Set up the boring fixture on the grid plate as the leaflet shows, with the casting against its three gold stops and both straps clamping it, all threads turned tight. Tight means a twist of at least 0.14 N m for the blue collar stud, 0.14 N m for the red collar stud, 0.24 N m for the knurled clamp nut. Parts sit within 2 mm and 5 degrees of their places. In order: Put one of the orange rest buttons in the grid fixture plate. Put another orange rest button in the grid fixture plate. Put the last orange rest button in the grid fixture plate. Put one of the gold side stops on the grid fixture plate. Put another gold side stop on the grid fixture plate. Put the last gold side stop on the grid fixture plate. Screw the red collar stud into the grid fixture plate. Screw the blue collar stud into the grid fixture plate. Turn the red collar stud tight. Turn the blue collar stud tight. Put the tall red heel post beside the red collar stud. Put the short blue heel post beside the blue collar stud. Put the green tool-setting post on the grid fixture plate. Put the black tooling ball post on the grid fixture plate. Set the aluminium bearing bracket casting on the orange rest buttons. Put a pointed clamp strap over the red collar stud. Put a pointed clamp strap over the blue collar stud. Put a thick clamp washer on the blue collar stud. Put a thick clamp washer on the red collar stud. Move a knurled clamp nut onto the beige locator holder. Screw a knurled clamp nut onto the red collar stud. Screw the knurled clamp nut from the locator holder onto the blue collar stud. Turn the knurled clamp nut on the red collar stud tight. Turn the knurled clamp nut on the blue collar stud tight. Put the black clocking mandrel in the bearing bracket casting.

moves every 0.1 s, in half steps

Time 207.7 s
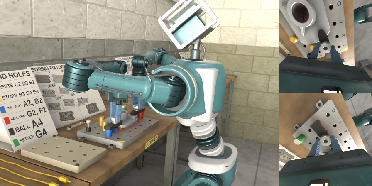C512 R502587579501600501555500416035e530529648 L479590534499600500544500410035e454536463

R496500500502618500500 L502500502500618498500
R496500500502616500500 L502500502500616498500
R496500500502618502500 L502500502500618498500e498510502
R496500500502616502500 L502500502500616500500
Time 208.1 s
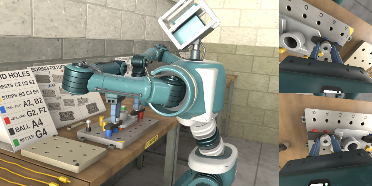C512 R502588579501600501474501403035e531524647 L479590534499600500463499407035e454538464

R496500500502618502500 L502500500500618500500
R498500500500616500500e507472493 L502500500500618500500e498508502
R498500502500616500500 L502500500500616500500
R498500502502602500510 L500500500498602500510
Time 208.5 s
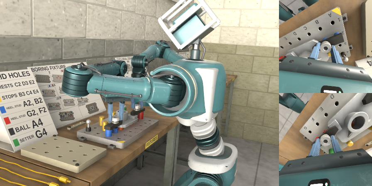C512 R502588579501600500416501445035e532519646 L479590534499600500410499456035e454540464

R498500502502524500509 L500500500498524500509
R498500500500440500500 L500500500500438500500e502490500
R500500500500394500500 L500500500502394500500
R500500500500384500500 L500500500500384500500
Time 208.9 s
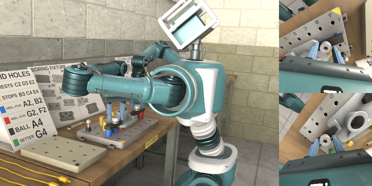C512 R502588579501600501416501446044e532521646 L479590534499600500410499456044e454539464

R500500500500382500500e495520506 L500500500500382500500
R500500502500382500500 L500500500500382500500e502486498
R500500500500382500500 L500500500500382500500
R500500500500384500500 L500498500500384500500
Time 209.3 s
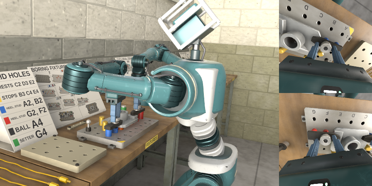C512 R502587579500600501495501400044e531525647 L479590534499600500483500401044e454537464

R500500500500384500500 L500500500500384500500e502486498
R500500500500384500500 L500500500500384500500
R500500500500384500500 L500500500500384500500
R500502500500384500500e496514500 L500500500500384500500
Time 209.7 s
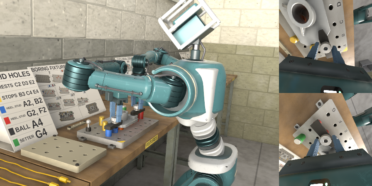C512 R502587579500600501571501429044e529530648 L479590534499600500562500421044e454535463

R500502500500384500500 L500500500500384500500
R500500500500384500500 L500500500500384500500e504484500
R500500500500382498500 L500500500500382500500
R500500500500384498500 L500498500500384500500
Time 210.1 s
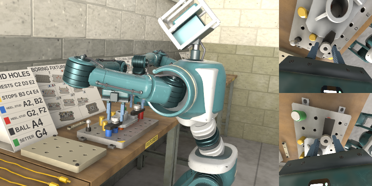C512 R502588579500600501600500505044e529534649 L479590534499600500600501494044e455532463

R500500500500386500500 L502500500500386500500
R500500500500384500500e498514502 L500500500500384500500e504484500
R500500500500382500500 L500500500500382500500
R500500498500382500500 L500500500500382500500
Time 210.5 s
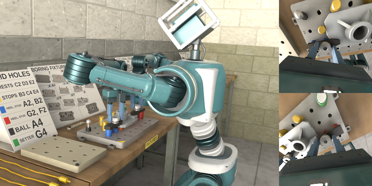C512 R502588579500600501563499577044e528537649 L479590534499600500572501570044e456530463

R500500500500384500500 L500500500500384500500
R500500500500384500500e498512500 L500500500500386500500e504484500
R500500500500384498500 L500500500500384500500
R500500500500384500500 L500500500500382500500
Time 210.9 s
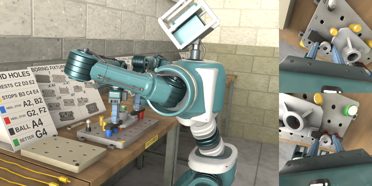C512 R502588579500600501485499599044e527540649 L479590534499600499497500600044e456527463

R500500500500384500500 L500500500500384500500e506484501
R500500500500390500500 L500500500500392500500
R500500500500430500500 L500500500500432502500
L500500500500472500500
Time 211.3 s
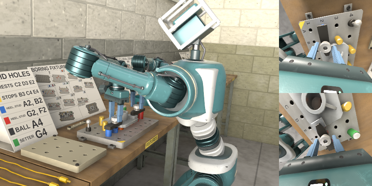C512 R502588579500600500426500567044e527544649 L479590534499600500435500576044e457525464

hold
R500500500500500500482 L500500500500500500482
hold
hold
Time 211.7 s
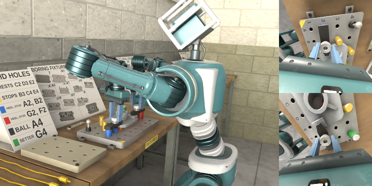C512 R502588579500600500423500563035e527544649 L479590534499600499431500572036e457525464

hold
hold
hold
R500500502500546500500e502484498 L500500502500546500500
R500500502500592500500 L500500502500590500500
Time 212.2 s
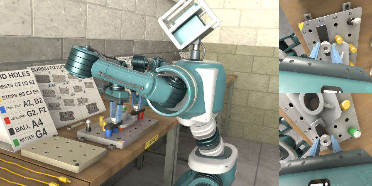C512 R502588579500600500438500578035e527543649 L479590534499600499448500585036e457525464

R500500502500612500500 L500500502502612500500
R500500500500612500500 L500500502500612500500
R500500500500612500500 L500500502500612500500e496510496
R500500500500614500500 L500500502500614500500
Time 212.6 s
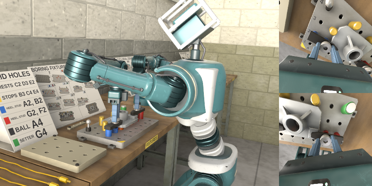C512 R502588579500600500513500599035e528540649 L479590534499600499525501597036e456528463

R500500500500614500500 L500500502500614500500
R500500500500614500500e502480498 L500500502500614498500e496512496
R500500500500612500500 L500500502500612500500
R500500500500614500500 L500500502500614500500
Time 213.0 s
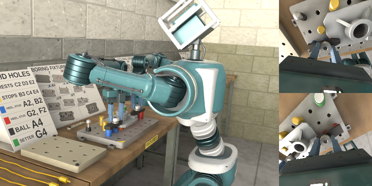C512 R502588579500600501581500558035e528537649 L479590534499600500587501549036e455530463

R500500498500614500500 L500500502500614500500
R498500498500612500500e502480496 L500500502500612500500e496510500
R498500498500614500500 L500500504500614500500
R498500498500612500500 L500500504500614500500
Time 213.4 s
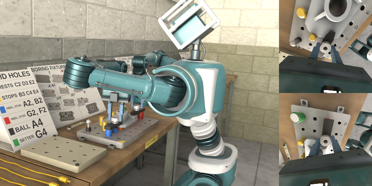C512 R502588580500600501598500482035e529533649 L479590534499600499596501471036e455533463

R498500498500612500500 L500500502500614498500e498508500
R498500498500614500500 L500500502502614498500
R498500498500612502500 L502500502500612498500
R496500500500612502500e506476497 L502500502500612500500
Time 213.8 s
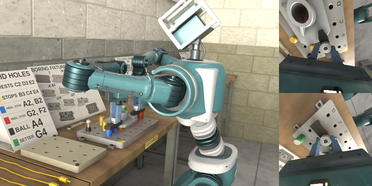C512 R502588579501600502555501416035e529530648 L479590534499600500544500410036e454536463

R496500500500614502500 L502500502500612500500e498506502
R496500500500614502500 L502500502500614498500
R496500500500612502500 L502500502500614498500
R498500500500614502500 L502500502500614500500
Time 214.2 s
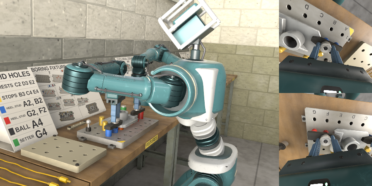C512 R502588579501600501477501403035e531525648 L479590534499600500465499406036e454538464

R498500500500614500500 L502500502500614500500e498508502
R498500500500610500500 L500500502500610500500
R498500500500592500500 L500500500500592500500
R498500500502572500500e503478492 L500500500500572500500
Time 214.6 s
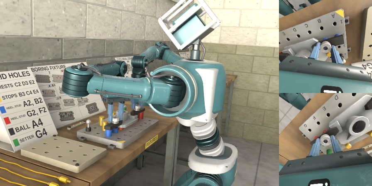C512 R502588579501600500423501436035e532522647 L479590534499600500416499446035e454540464

R498500500502562500500 L500500500500562500500
R498500500502556500500 L500500500500556500500e500498500
R498500500500538500500 L500500500500538500500
hold
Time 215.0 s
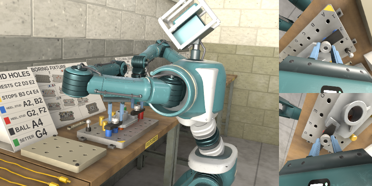C512 R502588579501600501405501468035e532518646 L479590534499600500402499479035e454540464

hold
hold
L500500500500524500500
L500500500500546500500
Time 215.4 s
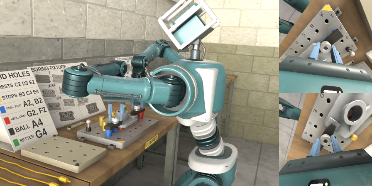C512 R502588579501600501405501469035e532518646 L479590534499600500400499490035e454540464

L500500500500558500500
L500500500500554500500
L500500500498536500500
hold
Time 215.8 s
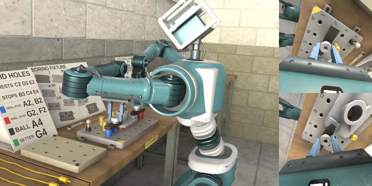C512 R502588579501600501405501469035e532518646 L479590534499600499402499520036e453541464

L500500500500506500500
hold
hold
R498500500500518500500
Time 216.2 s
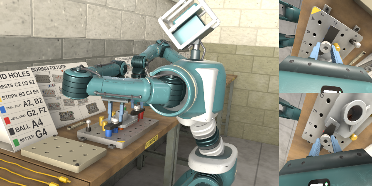C512 R502588579501600501405501469035e532518646 L479590534499600500402499521035e453541464

R498500500500536500500
R498500500500544500500
R498500500500542500500
R498500500500528500500
